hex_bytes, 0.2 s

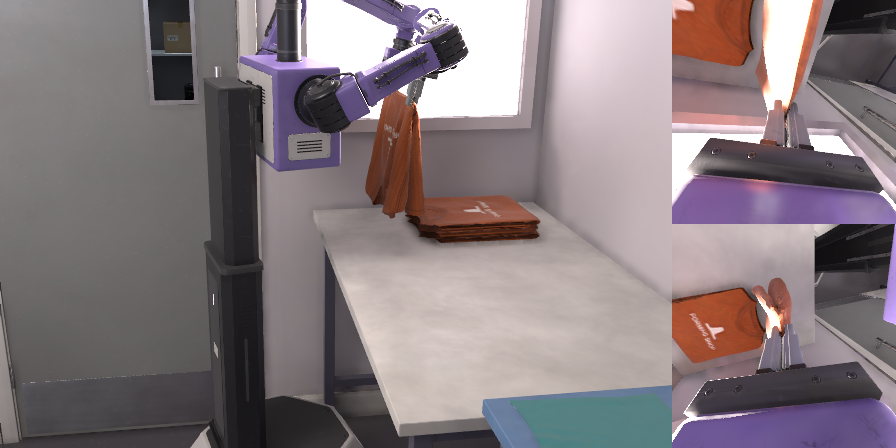R 211 338 2093, -21 98 -4, -96 -21 -19, 6. L 172 339 2297, -21 98 -4, -96 -22 -19, 8. Base. Camera 744, 0 31 95, 100 -1 0

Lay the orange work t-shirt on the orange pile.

8147728328137F882AF3282375B82F80C7FA822EB0800800800
